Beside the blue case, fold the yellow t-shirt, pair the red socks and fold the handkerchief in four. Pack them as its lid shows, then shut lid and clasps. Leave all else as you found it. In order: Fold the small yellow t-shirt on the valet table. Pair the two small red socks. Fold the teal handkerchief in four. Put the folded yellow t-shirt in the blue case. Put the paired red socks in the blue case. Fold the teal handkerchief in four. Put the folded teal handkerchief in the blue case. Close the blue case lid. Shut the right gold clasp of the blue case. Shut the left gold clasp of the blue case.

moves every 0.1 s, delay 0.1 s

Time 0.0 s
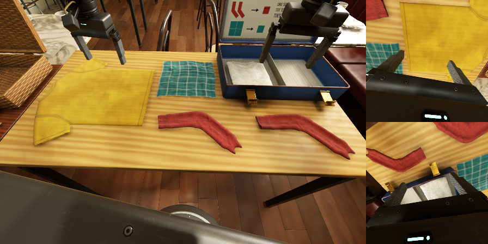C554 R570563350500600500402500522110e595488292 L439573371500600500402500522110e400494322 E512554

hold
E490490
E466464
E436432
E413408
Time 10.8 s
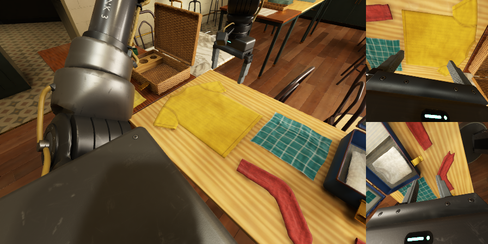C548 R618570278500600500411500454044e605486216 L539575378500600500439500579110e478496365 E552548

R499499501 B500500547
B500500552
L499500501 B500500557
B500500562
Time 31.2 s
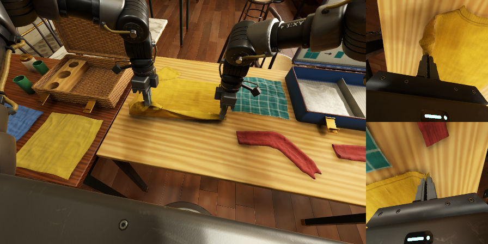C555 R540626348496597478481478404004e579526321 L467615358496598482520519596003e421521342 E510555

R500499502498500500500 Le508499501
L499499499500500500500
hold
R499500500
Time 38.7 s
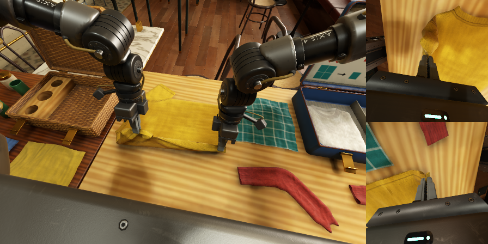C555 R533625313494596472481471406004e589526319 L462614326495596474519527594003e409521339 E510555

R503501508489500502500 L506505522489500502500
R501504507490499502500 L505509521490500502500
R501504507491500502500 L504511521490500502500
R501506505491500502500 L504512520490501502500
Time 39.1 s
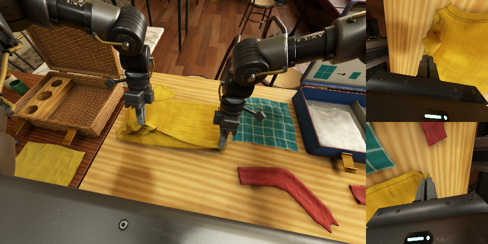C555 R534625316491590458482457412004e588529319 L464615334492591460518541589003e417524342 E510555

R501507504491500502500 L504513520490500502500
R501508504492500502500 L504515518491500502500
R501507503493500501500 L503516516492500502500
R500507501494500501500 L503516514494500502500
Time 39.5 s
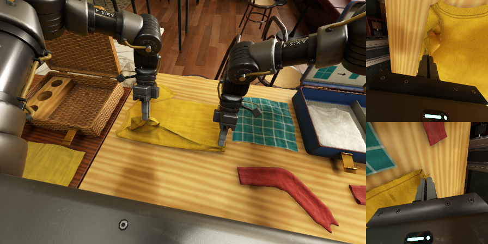C555 R534628318489584447483446418004e585534321 L466621343490584447517554582003e430530346 E510555

R500507500494500501500 L503516513495500502500e535511502
R500507500495500501500 L502515512496500501500e533508500
R500507500496500501500 L502515510496500501500
R500506499497500501500 L501515509497500501500
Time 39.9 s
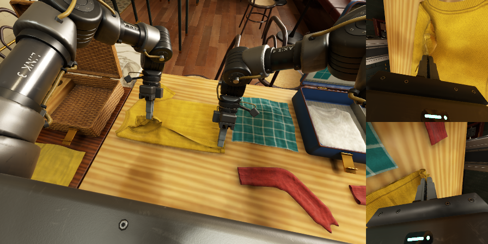C555 R534631319487579440484439423004e582538322 L467628348488579440516561577003e444535347 E510555

R499506499497500500500 L501514508498501500500
R500504499 L501509504
L500503501500500500500
L500500500
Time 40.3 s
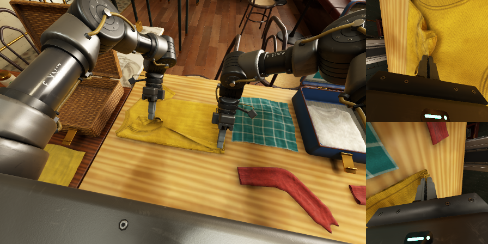C555 R534633319487576437484435425004e580541323 L467633351487577437516564575003e452541346 E510555

hold
R500500500500500500510 L500500500500500500510
R500500500500500501506 L500500499499500500507
R500499501500500501514 L500500499499500501512
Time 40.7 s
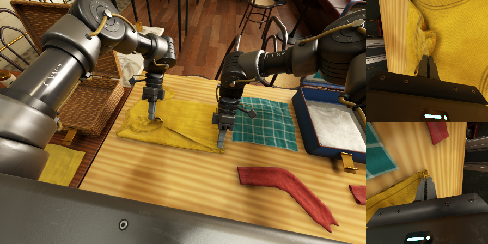C555 R534633319487577437484436425004e580541323 L467633352487577437516564575006e452541346 E510555

R501499502 L501499500
R501499503500500500510 L501499502500500500514
R501500504 L500499503
R500499505500500500512 L500499504
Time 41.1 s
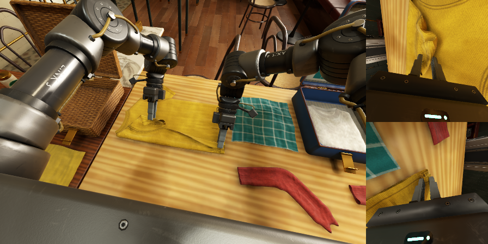C555 R535633320486576437485436425014e579540323 L468633352487576437515565575024e454542346 E510555

R501499505 L501498504e506507500
R501499505 L501498503
hold
hold
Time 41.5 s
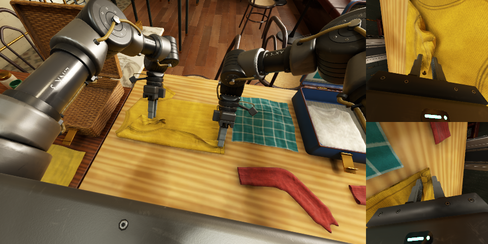C555 R535633322486576437485436425026e578540323 L468632353487576437515565575024e456543346 E510555

L500500500
hold
R501501500501500500500 L500500499501500500510
R501501501506500498500 L497501498507500499500
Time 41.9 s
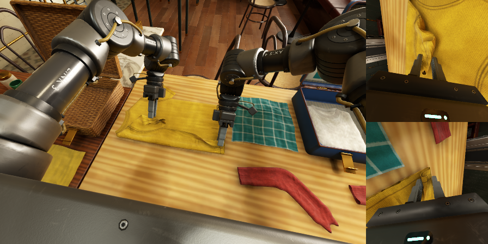C555 R535633322486577437485436425026e578540323 L468633353487577437516564575024e455543346 E510555

R501502502511500497500 L496501498514500498517e450483504
R499501503513500497500 L496499499517500497500
R500501503513500497500 L498499498517500496504
R501500504513500498500e508489497 L499499499516500496500
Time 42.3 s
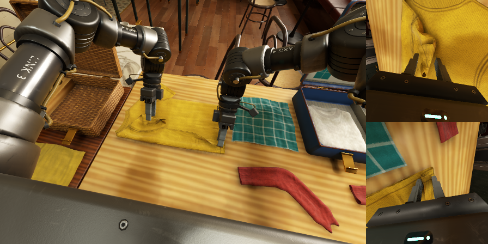C555 R535633323490585449483448416026e582538322 L467632353489587452517549585045e440538347 E510555

R502501504513500498500e506489497 L499501499515500497500
R501501505512500498500 L498502499514500497500
R501502505512500497500 L498503499514500497500
R501501506513500497500 L499503500514500497500
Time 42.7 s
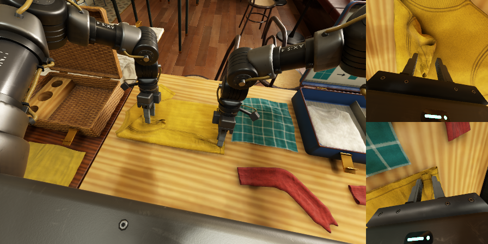C555 R536635325493593465481464409026e585534321 L466634352494596472519529594045e426535346 E510555

R501501506513500498500 L499504500514500497503
R502501506512500498500 L500504500513500497500
R502501506511500498500 L500504500511500498500
R501501507510500498500 L500504500508500498500
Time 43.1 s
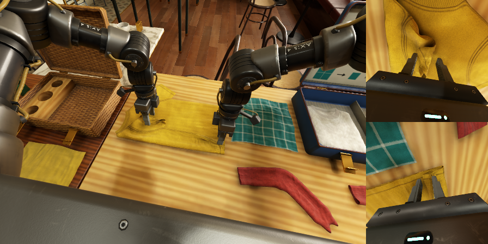C555 R536635327496598482480482404026e587532320 L466635352498600491520510597048e418534345 E510555

R501501507509500498500 L499502501505500499500
R501501507507500498500 L500501504503500499500
R501501507506500499500 L501500507503500500500
R502500506505500499500 L502500510502500500500
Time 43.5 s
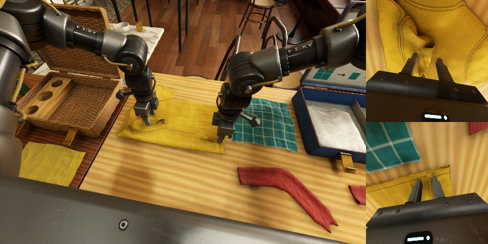C555 R537635330499600494480494402026e586530320 L466636354500600498520502598048e415534344 E510555

R502500506505500499500 L503500512
R502500507 L503500513501500500500
R502501508502500499500 L502500514
R502500508e499496499 L502500514
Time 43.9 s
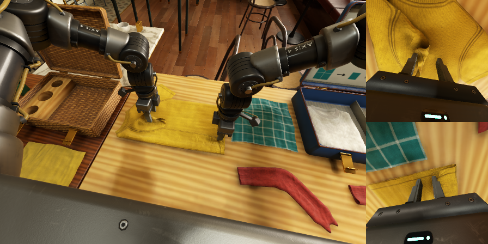C555 R538636333500600499480499402026e586530320 L467636359499600500520500598048e417535345 E510555

R501500507501500500500 L503500513
R501499508 L503499513e506498501
R502498508500500500503 L503498514e507497501
R502499509 L503499515e507498501
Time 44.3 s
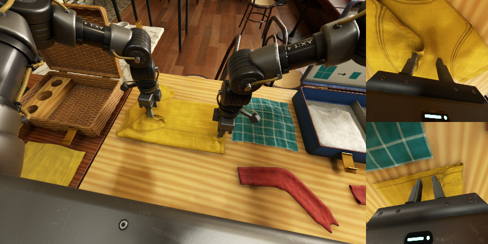C555 R538635336500600500480501402026e585529320 L468635364499600500520500598048e419535345 E510555

R502498509 L503499514
R502497511 L503497515
R503496513 L504496515500500499496
R503493515 L504493516
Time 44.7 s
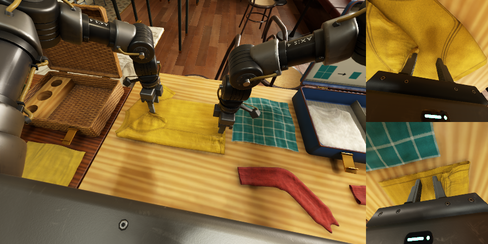C555 R539634340500600500480500402029e585528320 L469634370499600500520500598048e422534346 E510555

R503490517500500500505 L505490516500500500494
R503488518 L505487516
R504487519 L505485515
R504488518 L505486515
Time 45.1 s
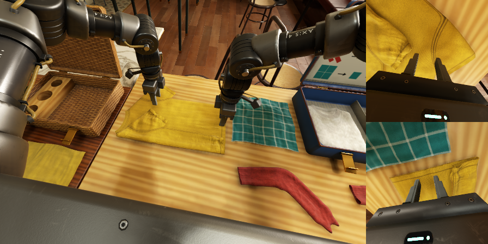C555 R541630348500600500480500402034e584527320 L471630377500600500520500598042e426533346 E510555

R503489517 L505487515501500500496
R503490516 L504489514
R503490515501500500503 L504490513500500500500
R503490515e495493499 L504491512
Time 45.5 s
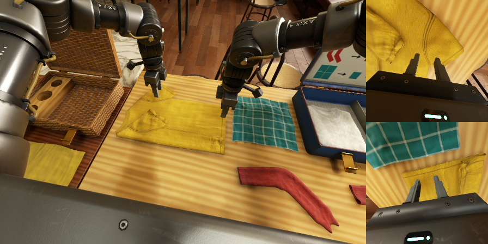C555 R542625355500600500480500402034e583525319 L473625383500600500520500598038e430530346 E510555

R503491514500500500500e494495500 L504491511
R503491514e494496500 L504491512
R502492512e495497500 L504492510500500500497
R501495507e497496499 L502495506
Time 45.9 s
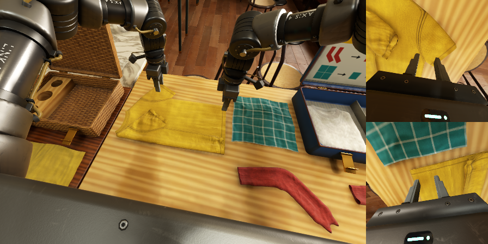C555 R543622361500600500480500402037e581523319 L475622388500600500520500598038e435529346 E510555

R501498502
hold
R500500500
hold
hold
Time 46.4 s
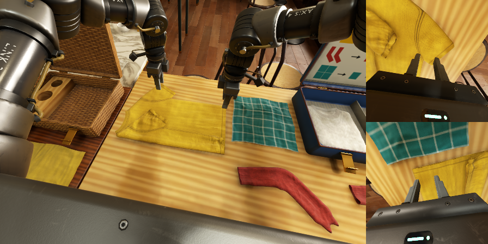C555 R543621362500600500480500402037e580522319 L475621389500600500520500598035e436529346 E510555

hold
R501506503500500500497 L501506507
R502513507 L502513514
R502517510 L504517518
R502516511 L504517518500500500497
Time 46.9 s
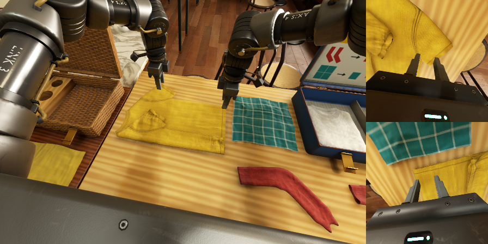C555 R544623363500600500480500402034e579524320 L476623392500600500520500598035e439531347 E510555

R501516510 L503516516
R501516509e499519504 L502516515501500500500
R501520505e501523504 L502520510e513525502
R501523502e503524504 L501522504e505526501
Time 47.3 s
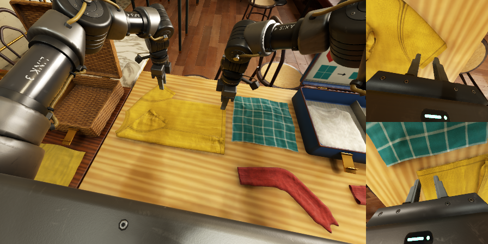C555 R544630367500600500480500402034e577531322 L477630399500600500520500598032e448539347 E510555

R500516500 L500517500
R500505500
hold
hold
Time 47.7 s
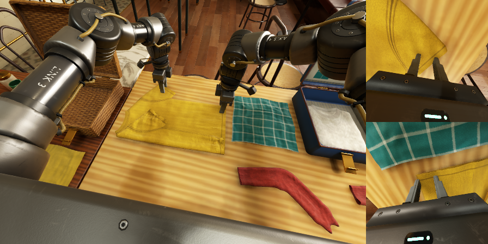C555 R545637368500600500480500402034e577538323 L477637399500600500520500598032e449546347 E510555

hold
hold
hold
R500499500
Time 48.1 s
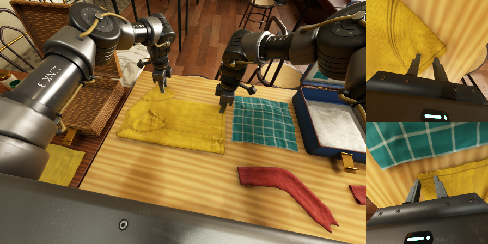C555 R545636368500600500480500402034e577538323 L477636399500600500520500598032e449546347 E510555

hold
hold
hold
R500501500 L500501500
R500502500 L500502500
